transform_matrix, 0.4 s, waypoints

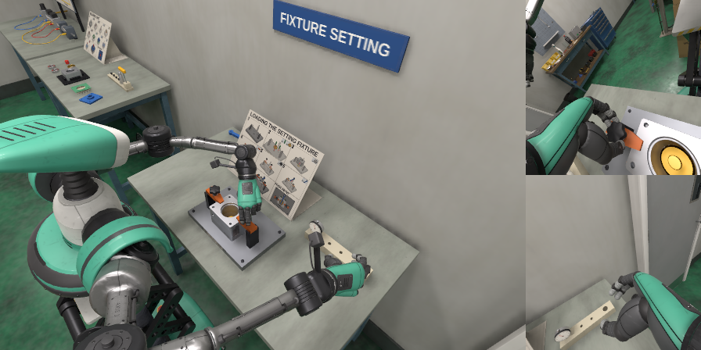R 437 -526 288, 59 49 -64, 64 -77 1, 44, tips 15 17 124, 24 76 125, 7 77 125, -10 40 66, -21 39 59. L 413 -166 153, 0 -1 -100, 62 79 0, 30, tips 16 -24 124, 23 -69 126, 5 -68 125, -10 -42 56, -22 -42 51. Base. Camera 8 -691 963, 50 53 -68, 73 -68 0
right matrix: 0.488 0.643 0.590 0.437 0.420 -0.766 0.487 -0.526 0.765 0.010 -0.644 0.288; gripper: 0.044; thumb: 0.015 0.017 0.124; index: 0.024 0.076 0.125; middle: 0.007 0.077 0.125; ring: -0.010 0.040 0.066; little: -0.021 0.039 0.059
left matrix: -0.788 0.616 0.002 0.413 0.616 0.788 -0.005 -0.166 -0.004 -0.003 -1.000 0.153; gripper: 0.030; thumb: 0.016 -0.024 0.124; index: 0.023 -0.069 0.126; middle: 0.005 -0.068 0.125; ring: -0.010 -0.042 0.056; little: -0.022 -0.042 0.051
base: 0.000 0.000 0.000

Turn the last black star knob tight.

right matrix: 0.488 0.643 0.590 0.436 0.419 -0.765 0.488 -0.526 0.766 0.009 -0.643 0.288; gripper: 0.045; index: 0.024 0.077 0.125; middle: 0.006 0.076 0.125
left matrix: -0.260 0.966 0.004 0.412 0.966 0.260 -0.001 -0.167 -0.002 0.003 -1.000 0.152; gripper: 0.016; thumb: 0.016 -0.030 0.123; index: 0.023 -0.065 0.125; middle: 0.005 -0.065 0.124; ring: -0.011 -0.042 0.056; little: -0.021 -0.042 0.052
